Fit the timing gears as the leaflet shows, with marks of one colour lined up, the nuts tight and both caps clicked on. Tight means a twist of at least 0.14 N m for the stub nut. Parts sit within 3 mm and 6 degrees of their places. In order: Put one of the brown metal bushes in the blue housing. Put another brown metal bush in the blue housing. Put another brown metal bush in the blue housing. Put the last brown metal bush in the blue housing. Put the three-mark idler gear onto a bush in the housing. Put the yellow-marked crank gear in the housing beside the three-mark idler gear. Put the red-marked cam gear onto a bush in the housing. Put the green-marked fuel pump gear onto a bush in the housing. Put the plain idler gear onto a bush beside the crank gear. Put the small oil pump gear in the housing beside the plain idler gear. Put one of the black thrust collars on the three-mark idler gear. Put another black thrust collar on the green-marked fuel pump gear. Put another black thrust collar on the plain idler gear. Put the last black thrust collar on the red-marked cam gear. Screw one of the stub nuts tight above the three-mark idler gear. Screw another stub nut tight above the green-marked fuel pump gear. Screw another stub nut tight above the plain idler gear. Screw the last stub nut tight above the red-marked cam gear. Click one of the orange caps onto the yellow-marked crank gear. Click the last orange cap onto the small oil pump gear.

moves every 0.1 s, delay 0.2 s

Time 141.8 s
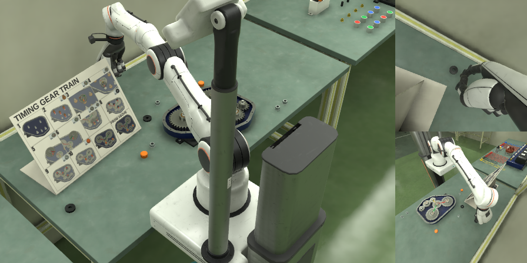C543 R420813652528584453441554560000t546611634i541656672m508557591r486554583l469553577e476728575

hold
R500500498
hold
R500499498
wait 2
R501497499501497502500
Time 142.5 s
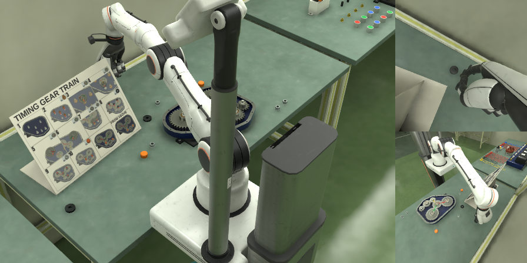C543 R420813651528584453441554560000t546611634i541656672m508557591r486554583l469553577e476728575

R501494499503494503500
R502492503505488506500
R503493508507482509500
R504497512507480511500
R504500512506481512500
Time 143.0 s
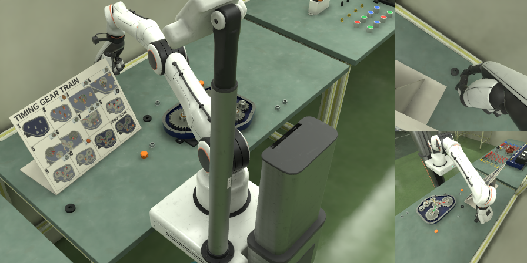C543 R420811653529588462430547553000t546611634i541656672m508557591r486554583l469553577e477722574

R505503510504484511500
R504504508503487509500
R503504504502491506500
R501503501501495504500
R501500500501498502500
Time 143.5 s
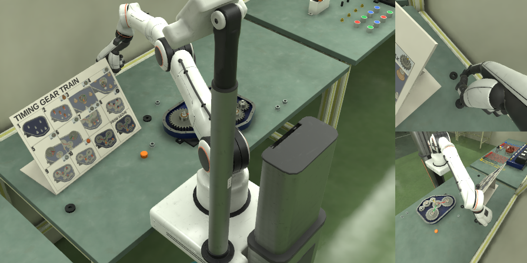C543 R422813660522595478409528531000t546611634i541656672m508557591r486554583l469553577e482721576

hold
hold
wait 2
Rt500491511i497499501m500500501
Rt496460534i491497503m500501505r500500502l500500501
Rt488422544i488494504m501503510r500500503l501500502
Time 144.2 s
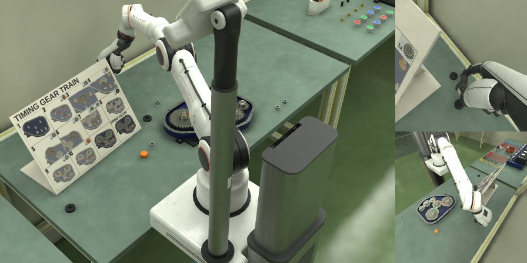C543 R422813660520596479408526529000t546611634i541656672m508557591r486554583l469553577e483721577

Rt478393529i488493504m501502509r500502507l501500502
Rt482423510i490495502m500504510r500501506l501501505
Rt487451495i493497500m500503506
Rt494480495i496499500r500501502
Rt497489497r500501502l501501502
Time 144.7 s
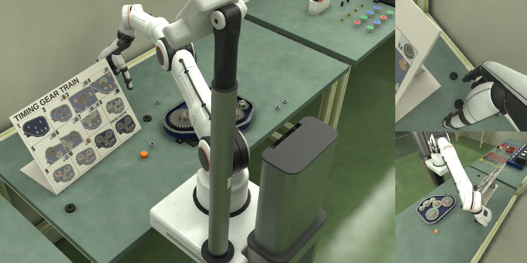C543 R422813660520596479408526529067t530516681i527650676m509559601r486555588l470553579e483721577

hold
Rr500501502 B500496500
Rl500501501 B500487500
B499474500
B498460500
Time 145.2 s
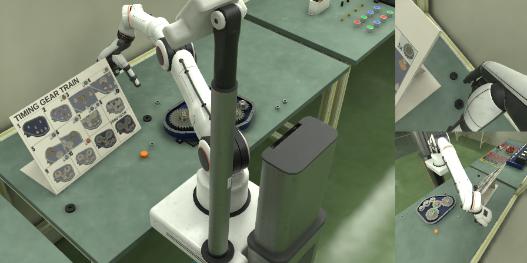C543 R422813660520596479408526529099t522484675i521648676m509562605r486556593l470555584e484721577

B498449500
B498443499
B497441499
B497440500
B498445500
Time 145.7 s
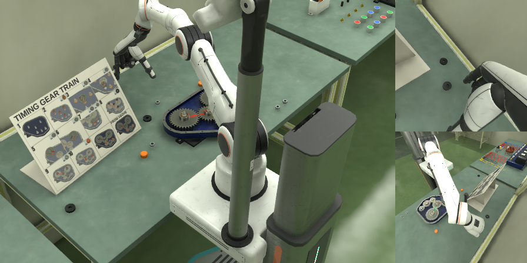C543 R436813674521596480408526529099t522484675i521648676m509562605r486556594l470556585e499721593

B498451499
B498462499
B499474500
B500488500
hold
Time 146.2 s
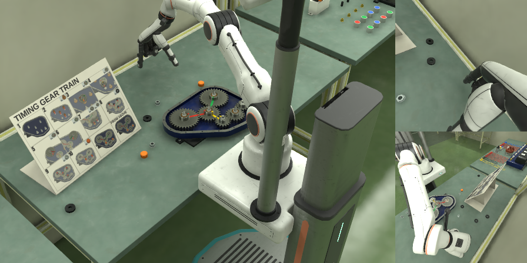C543 R457813696520596479408526529099t522484675i521648676m509562605r486556594l470556585e520721613

hold
hold
hold
R500496498t500509501i500496501
R498493497500499501500t500515502i500491502
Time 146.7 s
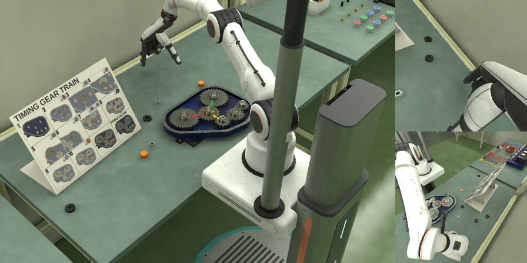C543 R460813699520596479408526529099t522484675i521648676m509562605r486556594l470556585e522721615

R495489495500498501500t500515501i500489502
R492487493501498501500t500512500i500488500
R486487490501497502500t500510500i500489500
R481489486501496502500t500512500i500490500
R478492484500496502500t500512500i500489500
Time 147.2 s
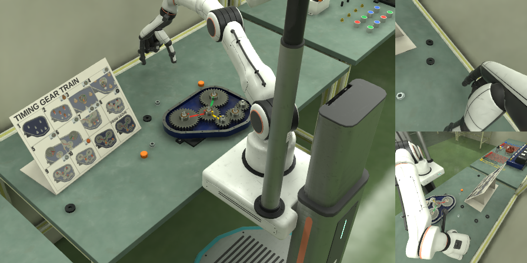C543 R459810698520596480407525527078t522500677i521637678m509562605r486556594l470556585e521718614

R477494483500496503500t500510500i500489500
R477496483501496503500t500508498i500489499
R477498483501496503500t500508493i500488492
R477500483500496502500t500509485i500488485
R477500483500496502500t500507486i502488480
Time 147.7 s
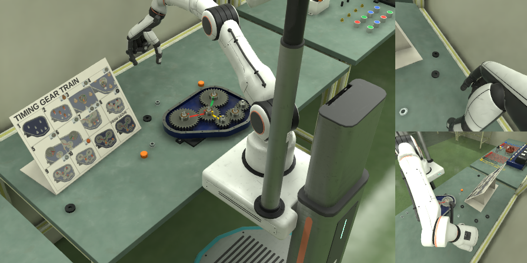C543 R446806689517597483404520520050t522518677i521617678m509562605r486556594l470556585e517714610

R477501483500496503500t500503492i501497491
R477502483500496503500t501506491i501497494
R478504483500497503500t501505495i500498498
R477504483501496503500
R478505483501496503500t502501498i500499499
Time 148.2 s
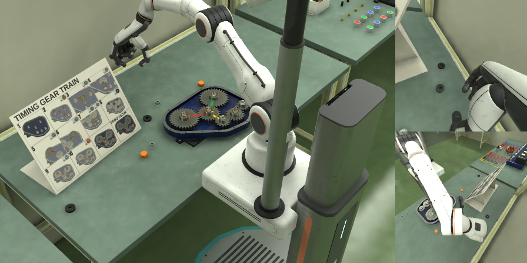C543 R433807680514598484402516512031t522530660i523602659m509562605r486556594l470556585e512715607

R479506483500496503500t501501498
R480508483500496503500
R479508484500496503500t499500500
R480510484500497503500
R480511484500497503500
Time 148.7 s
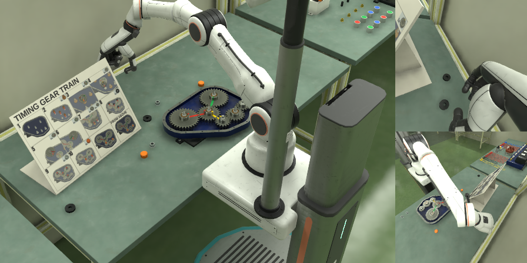C543 R420810671511598486401511505026t524534654i523599656m509562605r486556594l470556585e507716604

R481512484500496503500
R481513485500496504500
R481515486500496504500
R482515488500496503500
R482516489500497503500
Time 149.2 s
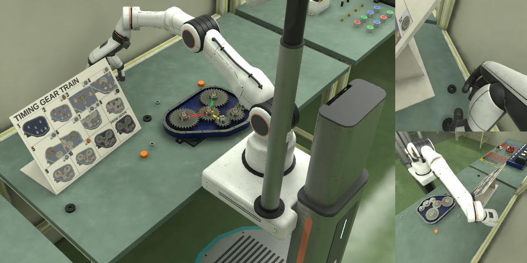C543 R408817663507599486400507497026t523533655i523599656m509562605r486557594l470556585e502721603

R484517491500497503500
R487515494500497503500
R489513495500498502500
R492510496500498502500
R495508497
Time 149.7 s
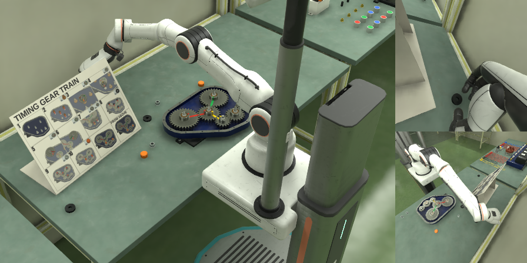C543 R399827657504599487401502490026t523533655i523599656m509562605r486556594l470556585e497732602

R497505499
R498503499500499501500
hold
hold
hold
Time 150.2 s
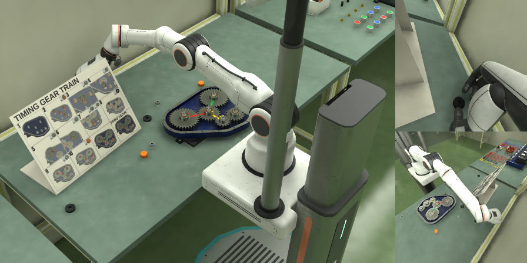C543 R395831656502599486401501487026t523533655i523599656m509562605r486557594l470556585e495738603

hold
R500503500500501501500
R500507499
R501509499
R500508499
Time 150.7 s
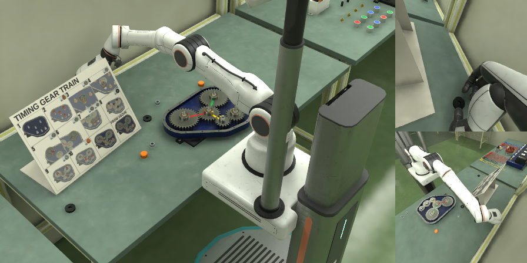C543 R395832656501599486401500488026t523533655i523599656m509562605r486556594l470556585e495739603

R500508500
R501508500
R502507499
R502507499
Ri500500501
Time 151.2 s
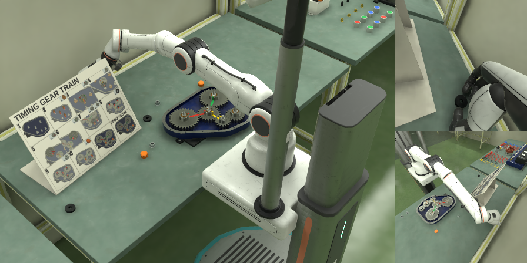C543 R394836656501599486401499488026t524534654i524599656m509562605r486556594l470556585e495742603

hold
Rt500504501i500498501
Rt500506501i500496501
hold
Ri500496501
Ri500496501
Rt500501501i500496501
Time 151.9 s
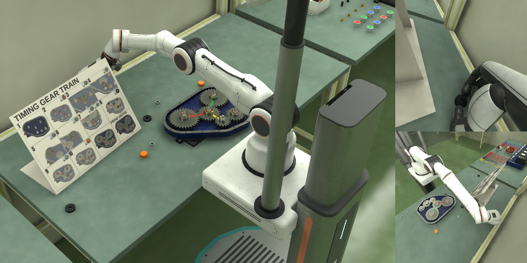C543 R394836656501599487401499488019t524538654i524596656m509562605r486556594l470556585e495742603

Rt500502501i500496501
Rt500503501i500496501
Rt500498501i500500501
Rt500501500i500498499m500500499r500501499l500500499
Rt500505499i501495498m500499495r500500496l501500496
Rt500507498i501493497
Ri501493498m500500495r500500496l501501496
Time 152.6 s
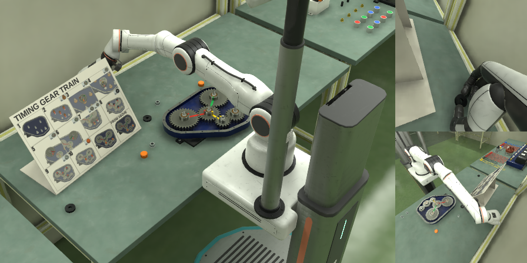C543 R394836656501599486401499488015t524540653i525591655m509562605r486557593l470556584e495742603

Rt501507499i501492498m500500495r500500496l501501496
Rr499500496
Rt501508499m500500496r499501496l500501497
Rm500500496r500501496l500501497
hold
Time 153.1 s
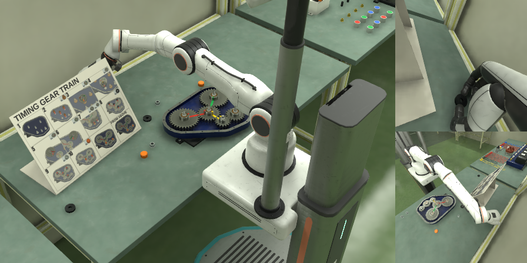C543 R394836656501599487401499488013t524541653i525590655m509561596r486557586l470557578e495742603

Rm500501496r500501497l500501497
hold
Rm500501497r499502498l500501498
R502505498m500502498r499502498l500501498
R502500498
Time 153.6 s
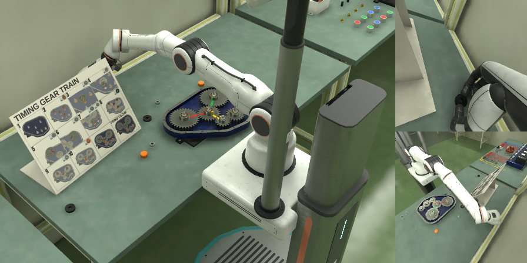C543 R394836656501599487401499488014t524541653i525590655m509562591r486558581l469558574e495742603

R502495498r500502499
R502492499
R502490499t501505498i501496499r500502499
R501488500t500502499i500499500
R501488500r499500500l500500501
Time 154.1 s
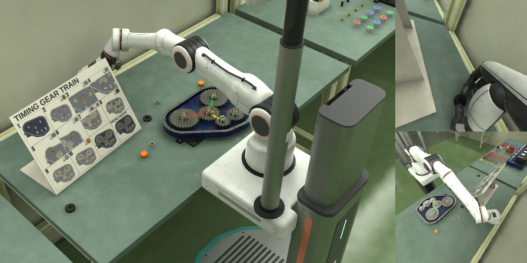C543 R395834656501599486401500488014t524542654i525589656m509564589r486561580l469559572e495740603

R501493499t500504499i500496499m500500501
R501497499t501504499l501500501
R501498499
hold
R502498500
